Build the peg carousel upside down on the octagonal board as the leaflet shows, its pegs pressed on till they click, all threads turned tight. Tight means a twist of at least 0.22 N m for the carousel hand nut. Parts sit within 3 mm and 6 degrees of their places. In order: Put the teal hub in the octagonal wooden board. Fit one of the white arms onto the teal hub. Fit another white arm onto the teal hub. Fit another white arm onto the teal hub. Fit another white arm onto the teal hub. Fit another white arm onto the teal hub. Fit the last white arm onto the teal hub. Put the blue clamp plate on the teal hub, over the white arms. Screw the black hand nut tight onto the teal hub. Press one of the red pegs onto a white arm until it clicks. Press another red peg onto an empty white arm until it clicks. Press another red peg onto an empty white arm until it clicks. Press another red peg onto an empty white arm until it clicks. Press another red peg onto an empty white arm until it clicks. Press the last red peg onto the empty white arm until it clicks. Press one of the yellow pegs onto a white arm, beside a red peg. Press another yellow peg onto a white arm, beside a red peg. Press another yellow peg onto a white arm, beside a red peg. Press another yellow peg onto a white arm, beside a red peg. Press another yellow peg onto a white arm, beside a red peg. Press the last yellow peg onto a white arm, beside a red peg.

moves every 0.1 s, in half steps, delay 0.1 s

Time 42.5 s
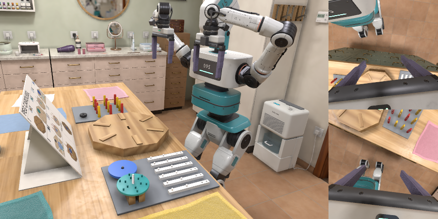C522 R499573605500600500437500578128e491524678 L551573539500600500563500423128e620523517

hold
R500496500 L500496500
R500482500e500482500 L500482500e500482500
R500466500e500464500 L500466500e500464500
R500454500e500456500 L500454500e500456500
R500448500e501456497 L500448500e499456503
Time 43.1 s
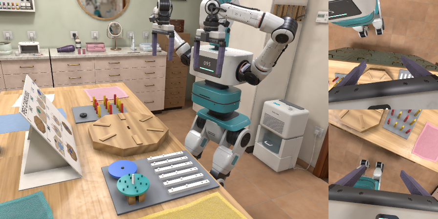C522 R499568605500600500437500578128e491520678 L551567539500600500563500423128e620519517

R500452500e501458497 L500452500e499458503
R500458500e500460500 L500458500e500460500
R500462500e500460500 L500462500e500460500
R500462500e500460500 L500462500e500460500
R500464500e500460500 L500464500e499462498
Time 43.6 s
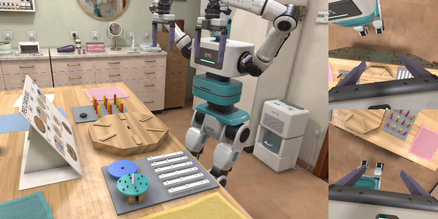C522 R499555605500600500437500578128e491509677 L551555539500600500563500423128e620508517

R500474500e497462503 L500474500e502464495
L500488500
hold
hold
hold
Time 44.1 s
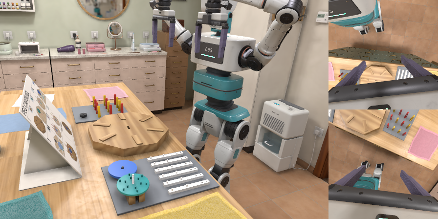C522 R499551605500600500437500578128e491502678 L551551539500600500563500423128e620501516

hold
R500498500 L500500500 B500500501
B500500506
B501500514
B501500524
R501500497 B501500534
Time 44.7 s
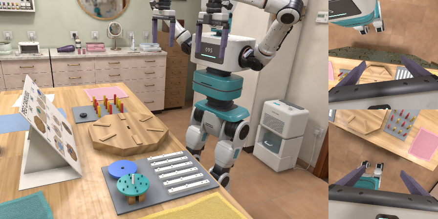C522 R499551603500600500435500576128e490502676 L552550538500600500565500424128e622501517

L502500499 B502500543
B502500551
B502500558
L502500499 B502500565
B503500570
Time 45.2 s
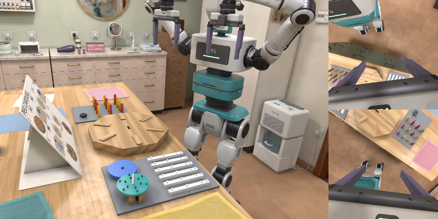C522 R503551587500600500423500564128e482502657 L567551532500600500577500436128e639501523

B503500575
B503501578
R502500499 B503501580
B503500580
B503500580
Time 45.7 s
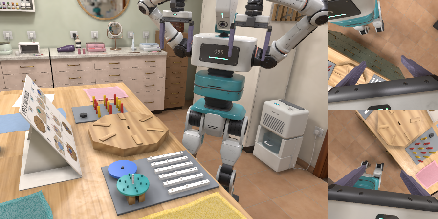C522 R516551563500600500408500540128e476502624 L593551528500600500592500461128e665501540

B503500578
B503500575
B503500571
B503500567
B502500561
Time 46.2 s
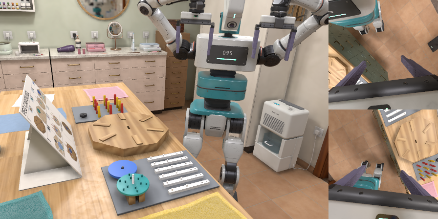C522 R536551543500600500401500512128e480502589 L619551532500600500599500489128e684501564

B502500553
R498498501 B502500545
B502500536
B501500527
B501500518
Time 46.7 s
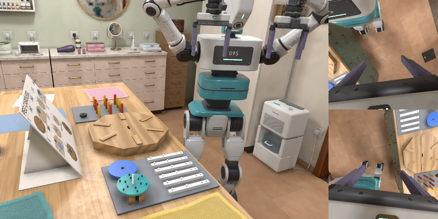C522 R551551533500600500400500492128e487502568 L635551538500600500600500508128e693501582

R498500501 L497498499
B506500502
B517500502
B532500505
B545501506
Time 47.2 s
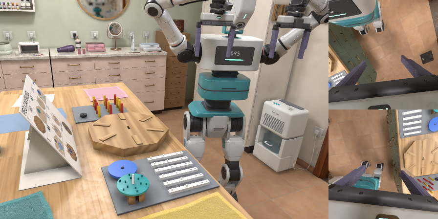C522 R554551529500600499401500489128e489502561 L638550537500600500599500511128e694501582

B554501508
L501502497 B559500509
B559500509
B556500508
B550501507
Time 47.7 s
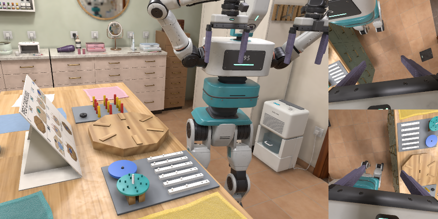C522 R561551499500600500401500486128e495502530 L644550509500600500599500514128e699501557

B539501505
B526500504
B512500502
B502500498
B498500493
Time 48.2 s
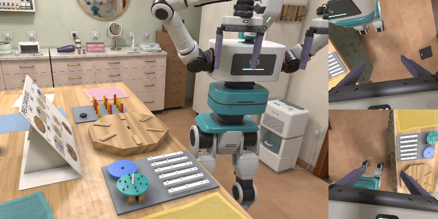C522 R565551479500600500401500484128e499502509 L648551491500600501599500516128e702501540

B499500487
B500500481
R499502498 B501500476
L498500501 B501500470
L498500501 B500500465
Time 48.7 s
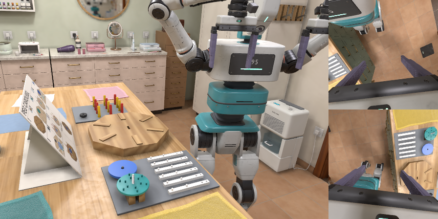C522 R560551482500600500401500490128e495502516 L644551489500600500599500511128e701501535

R498500501 B500500459
B500500454
B500500449
B500500445
B500500441
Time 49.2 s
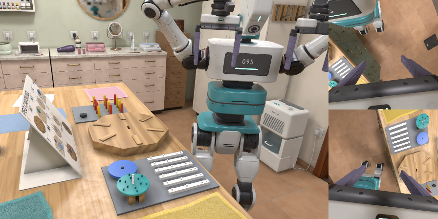C522 R547551489500600500400500506128e488502532 L630551483500600500600500494128e694501518

B500500437
B500500433
L498500501 B500500429
R498500501 B500500426
B500500424
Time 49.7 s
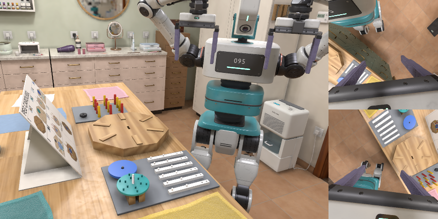C522 R529551503500600500405500530128e482502560 L608551477500600500595500470128e678501496

B500500421
B500500419
B500500417
B500500416
B500500416
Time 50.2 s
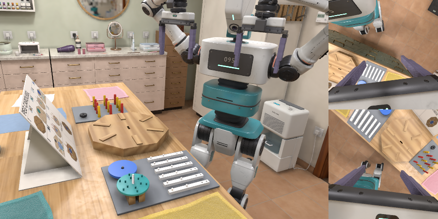C522 R512551526500600500418500557128e484502594 L580551477500600500582500443128e652501474

B500500415
B500500415
B500500415
B500500416
B500500417
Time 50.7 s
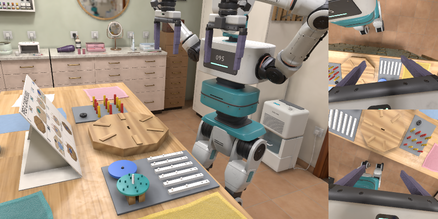C522 R503551555500600500441500580128e498502628 L551551487501600500560500420128e619501461

B500500419
B500500420
B500500423
B500500425
B500500428
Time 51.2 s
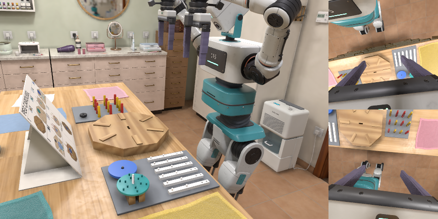C522 R503551584500600500468500595128e521502655 L528551504501600500532500405128e585501458

B500500432
B500500436
B500500440
B500500444
B500500448
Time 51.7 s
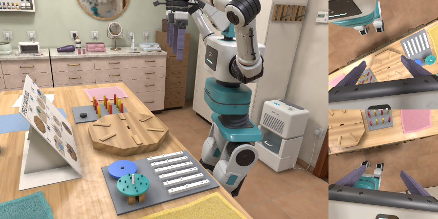C522 R510551606500600500493500600128e545502670 L514551523500600500507500400128e557501465

B500500453
R499500498 B500500458
L499500498 B500500463
B500500468
B500500474
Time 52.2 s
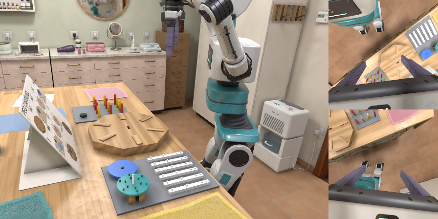C522 R517551620500600500510500599128e563502677 L507551537500600500490500400128e540501472

B500500480
B500500486
R499500498 L501500497 B500500491
hold
hold
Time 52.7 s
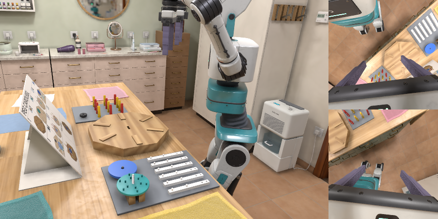C522 R521551626500600500517500599128e571502679 L505551543500600500483500401128e533501476

L499502498500500500460
L496508489500498500460
L489516474500496500460
L480530450500492500460
L471544427500490500460
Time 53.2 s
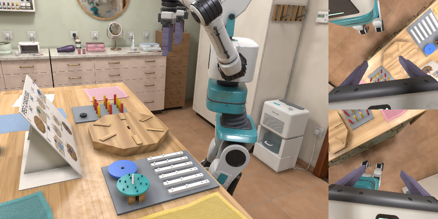C522 R521551626500600500517500598128e571502679 L504552541500600500484500401103e533503474

L467554414500488500460e511548436
L462558407500486500460e515552437
L461558405500486500472e514558440
L463560405498488501500e514560444
L463558405498488501500e518560449
